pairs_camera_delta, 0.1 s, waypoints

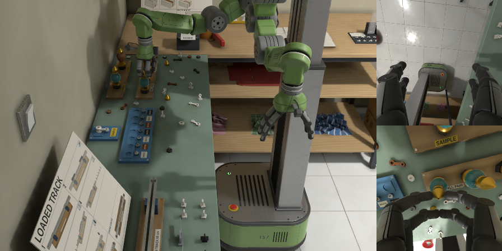R -176 -218 1979, 1 83 56, 21 -55 81, 17, tips 18 -17 130, 18 16 130, -18 7 126, -18 -7 126. L 300 23 1414, 0 83 56, -100 4 -5, 126, tips 18 74 147, 18 -74 147, -18 -74 147, -18 74 147. Base. Camera 1016, -1 -83 -56

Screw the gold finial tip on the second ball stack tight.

R: position x=-8 y=+7 z=-10 rotation rx=+0.4 ry=+36.4 rz=+24.3 grip=-14 thumb thumb_x=+0 thumb_y=+6 thumb_z=-3 index index_x=+0 index_y=-9 index_z=-4 middle middle_x=+0 middle_y=+0 middle_z=+1 ring ring_x=+0 ring_y=+0 ring_z=+1 | L: position x=+0 y=-1 z=+0 | base forward=+0 left=+1 turn_left=+0.0
